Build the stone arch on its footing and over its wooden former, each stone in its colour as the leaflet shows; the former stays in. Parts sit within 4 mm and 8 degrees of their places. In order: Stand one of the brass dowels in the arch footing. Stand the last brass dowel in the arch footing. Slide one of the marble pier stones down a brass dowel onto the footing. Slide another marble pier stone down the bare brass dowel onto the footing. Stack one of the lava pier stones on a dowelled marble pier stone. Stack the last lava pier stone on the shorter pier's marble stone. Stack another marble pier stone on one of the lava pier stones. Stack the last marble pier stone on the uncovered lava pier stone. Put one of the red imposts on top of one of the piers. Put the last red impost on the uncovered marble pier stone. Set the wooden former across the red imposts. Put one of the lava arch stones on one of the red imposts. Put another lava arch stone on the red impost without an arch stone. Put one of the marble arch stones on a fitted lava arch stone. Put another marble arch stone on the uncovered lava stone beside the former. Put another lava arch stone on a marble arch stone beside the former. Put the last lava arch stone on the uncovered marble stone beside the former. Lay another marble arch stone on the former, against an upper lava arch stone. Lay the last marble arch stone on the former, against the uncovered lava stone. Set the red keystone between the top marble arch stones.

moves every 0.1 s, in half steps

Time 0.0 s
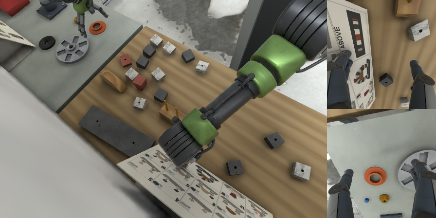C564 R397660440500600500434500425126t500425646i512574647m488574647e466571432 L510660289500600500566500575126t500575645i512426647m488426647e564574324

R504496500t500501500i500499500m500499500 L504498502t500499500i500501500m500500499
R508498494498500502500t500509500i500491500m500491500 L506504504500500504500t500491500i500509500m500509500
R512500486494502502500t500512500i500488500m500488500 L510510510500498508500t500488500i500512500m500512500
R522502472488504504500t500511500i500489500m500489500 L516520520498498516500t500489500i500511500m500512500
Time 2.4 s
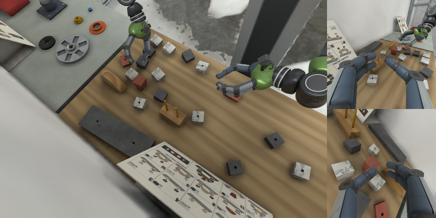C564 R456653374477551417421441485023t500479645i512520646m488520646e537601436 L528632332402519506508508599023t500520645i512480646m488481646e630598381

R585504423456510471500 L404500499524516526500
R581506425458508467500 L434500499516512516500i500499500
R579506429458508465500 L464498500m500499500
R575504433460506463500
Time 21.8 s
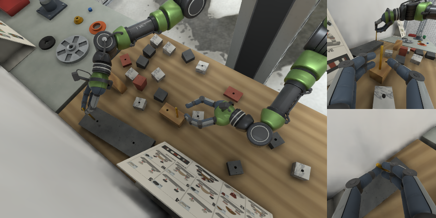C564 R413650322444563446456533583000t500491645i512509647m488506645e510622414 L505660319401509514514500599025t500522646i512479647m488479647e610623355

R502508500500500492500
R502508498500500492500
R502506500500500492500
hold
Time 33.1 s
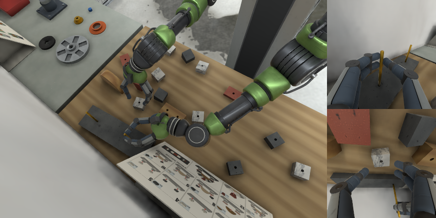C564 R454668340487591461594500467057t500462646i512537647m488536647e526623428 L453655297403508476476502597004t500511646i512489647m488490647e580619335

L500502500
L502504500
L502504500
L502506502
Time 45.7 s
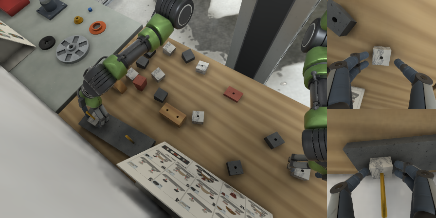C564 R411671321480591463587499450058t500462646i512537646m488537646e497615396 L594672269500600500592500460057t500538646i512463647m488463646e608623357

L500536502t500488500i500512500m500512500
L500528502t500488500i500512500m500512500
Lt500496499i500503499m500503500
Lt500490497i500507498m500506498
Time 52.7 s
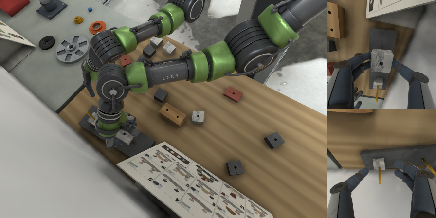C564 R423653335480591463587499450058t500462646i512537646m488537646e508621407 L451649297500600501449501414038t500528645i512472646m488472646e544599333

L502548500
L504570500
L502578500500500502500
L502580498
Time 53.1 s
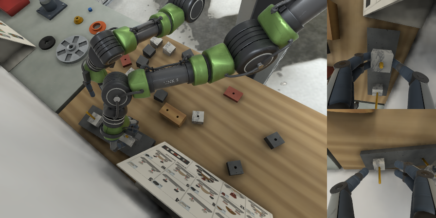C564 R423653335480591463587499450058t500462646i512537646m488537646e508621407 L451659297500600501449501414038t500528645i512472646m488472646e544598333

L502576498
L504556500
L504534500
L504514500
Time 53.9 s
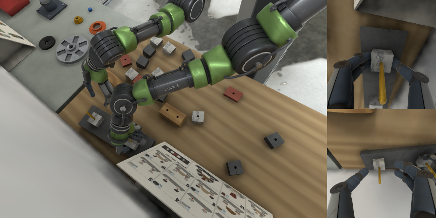C564 R423652335480591463587499450058t500462646i512537646m488537646e508621407 L451671296499600501449500414040t500529645i512471646m488471646e542597333

L502500500t500503500i500497500m500497500
Lt500504500i500496500m500496500
Lt500508500i500493500m500493500
hold
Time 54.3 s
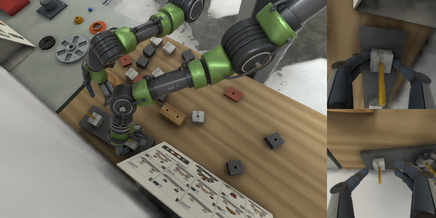C564 R422653335480591463587499450058t500462646i512537646m488537646e508621407 L451672296499600501449501414049t500534645i512467646m488467646e542597333

hold
hold
hold
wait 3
L504472500
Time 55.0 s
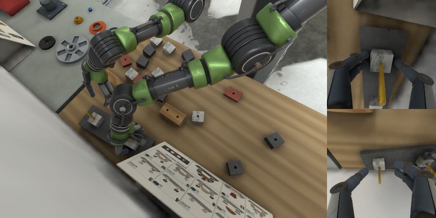C564 R423653335480591463587499450058t500462646i512537646m488537646e508621407 L451671296499600501449500414058t500538645i512463646m488463646e542597333

R506498500498502500500 L508446502
R520500502488508496500 L524426504496498502500
R538502504478516492500 L542420505492496502500
R560504507464524486500 L566424511490494502500
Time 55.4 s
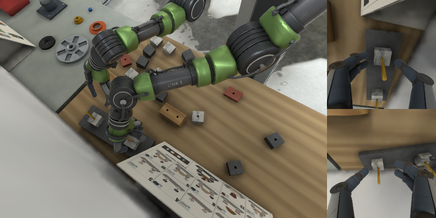C564 R425653335480589459584494447058t500462646i512537646m488537646e510621409 L453661297499600499450498414058t500538645i512463646m488463646e547602334

R578504507454532481500 L582428513488492502500
R590502505448536477500 L600436517488490502500
R594502499448538473500 L612440519490488504500
R596502489450538469500 L624446522494488506500
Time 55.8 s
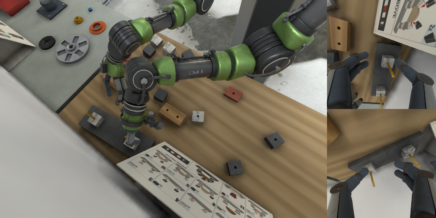C564 R439653335480577439570468436058t500462646i512537646m488537646e520623420 L468650299496600492454491411058t500538645i512463646m488463646e561611339

R596504479452540465500 L634452522496486508500
R596506467453540461500 L642460520498484508500
R595508457457540457500 L650466516500482510500
R595510447461538453500 L652472512504482510500
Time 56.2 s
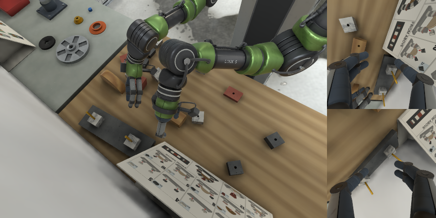C564 R455654330479562425544437436058t500462646i512537646m488537646e527623428 L491643303491599490463487408058t500538645i512463646m488463646e581620343

R595514441465538450500 L654478506506480510500
R597516435469538448500 L656484502508478508500
R599516431475538446500 L656488498508476506500
R601516427479540442500 L656494496508472506500
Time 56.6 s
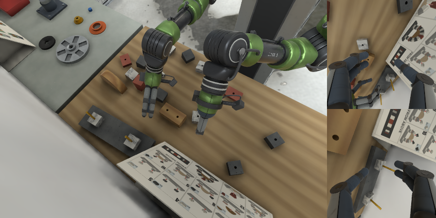C564 R471656319478554419508418443058t500462646i512537646m488537646e526623429 L517639303486599492475489404058t500538645i512463646m488463646e603623349

R605518425485540442500 L654500496508470504500
R607516425491540440500 L654508494508466502500
R611516427495540440500 L652518492510462498500
R611514429501540440500 L648532490510458496500
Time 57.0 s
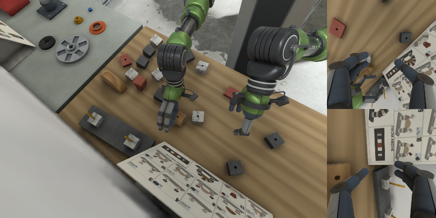C564 R489659306477556420467418452058t500462646i512537646m488537646e523623423 L543640302485599495494494400058t500538645i512463646m488463646e622621358

R613516429507540442500 L642546486510456492500
R613512425515540444500 L634564482508454488500
R611512421521538446500 L624578478508452486500
R607512419527538448500 L608592477508454484500
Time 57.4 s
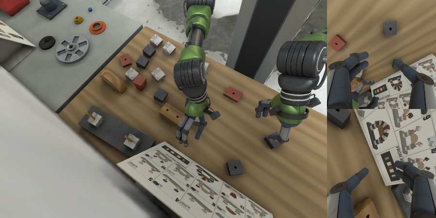C564 R508663294479568430432438460058t500462646i512537646m488537646e521622410 L566650299491600498520499402058t500538645i512463646m488463646e631617371

R603512419533538450500 L590596477506458484500
R597512423539538455500 L564586483504470488500
R589512429545536459500 L540568489502480492500
R581510437552536465500 L522544496
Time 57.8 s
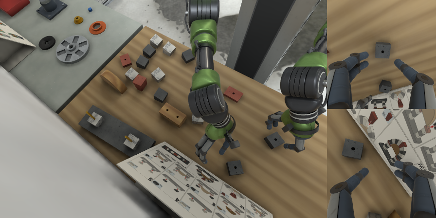C564 R524666280486586452411467468058t500462646i512537646m488537646e521617388 L578665296498600500539501408058t500538645i512463646m488463646e629616376

R575504447554534467500 L510524500
R569498459556534473500 L504510502500498498500
R562494471554530477500
R550494483544524483500
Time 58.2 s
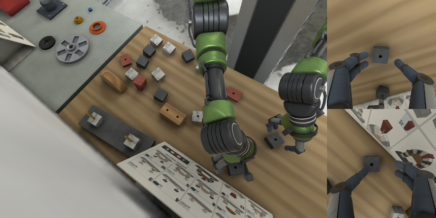C564 R537667273495599484402492481058t500462646i512537646m488537646e523603365 L580668295500600500541500409058t500538645i512463646m488463646e629616376

R534500494532518488500
R520504502520510494500
R510502502510506496500
hold
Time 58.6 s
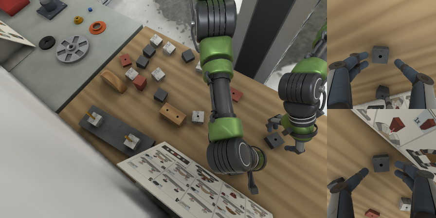C564 R542668272499600500401499488058t500462646i512537646m488537646e523595355 L580668295500600500541500409058t500538645i512463646m488463646e629616376

hold
R500500504
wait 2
R500498502
hold
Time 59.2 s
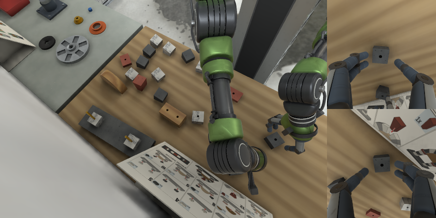C564 R542668272500600500401500488058t500462646i512537646m488537646e523595355 L580668295500600500541500409058t500538645i512463646m488463646e629616376

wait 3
R498498504 L498500504
R496498506 L496500504
hold
L498498504
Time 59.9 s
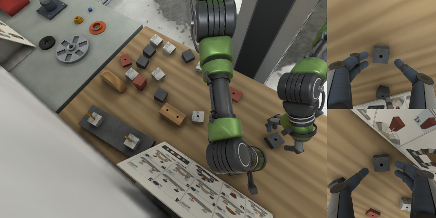C564 R541668272500600500401500488058t500462646i512537646m488537646e523595356 L579668295500600500541500409058t500538645i512463646m488463646e629616376

hold
hold
R500526502
R500550502t500504500i500496500m500496500
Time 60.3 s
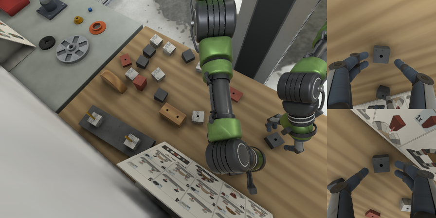C564 R541670272500600500401500488058t500462646i512537646m488537646e523595355 L579668296500600500541500409058t500538645i512463646m488463646e629616376

R498558502t500512500i500488500m500488500
R498546502500500500500t500512500i500488500
R498526504t500503499i500498500m500498500
R500510504t500508497i500495498m500495498
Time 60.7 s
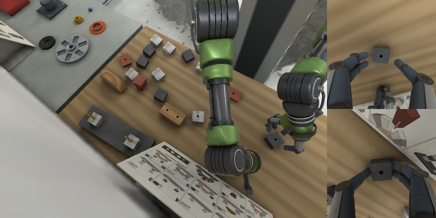C564 R541677272500600500401500488042t500470646i512529647m488529647e523591351 L579668295500600500541500409058t500538645i512463646m488463646e629616376

R500504504t500517494i500488497m500488497
Rt500522492i500483495m500484495
Rt500520493m500484496
Rt500521494i500483496m500483496
hold
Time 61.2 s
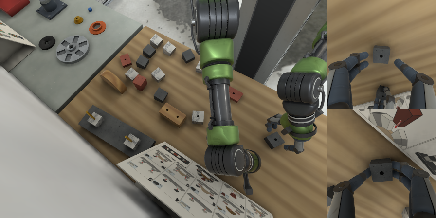C564 R541678272500600500401500488038t500473644i512528646m488528646e523590351 L579668296500600500541500409058t500538645i512463646m488463646e629616376

hold
R498480502
R492464502500504500500
R476450506496512500500
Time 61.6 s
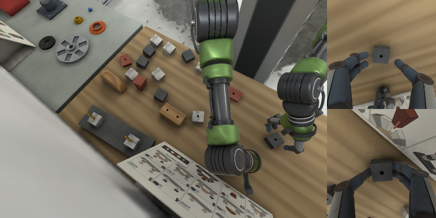C564 R541675272500600500401500489038t500473644i512528646m488528646e523592352 L579668295500600500541500409058t500538645i512463646m488463646e629616376

R456448515494522502500
R438450527492532502500
R424452537490540504500
R409450545488548504500
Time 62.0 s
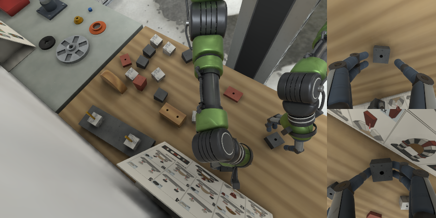C564 R532667275498600496400498505038t500473644i512528646m488528646e520603364 L579668296500600500541500409058t500538645i512463646m488463646e629616376

R397448553488552504500
R385446558488558504500
R377444560488560504500
R373444560488564504500
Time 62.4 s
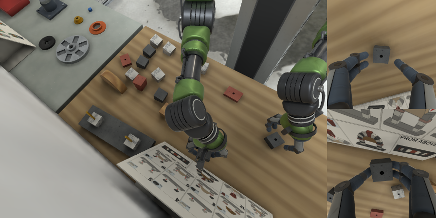C564 R513659284494599490407498537038t500473644i512528646m488528646e515613381 L579668296500600500541500409058t500538645i512463646m488463646e629616376

R371444560490564504500
R371448560492564502500
R369448558494564502500
R369450556494566500500t500520494i500482495m500482495
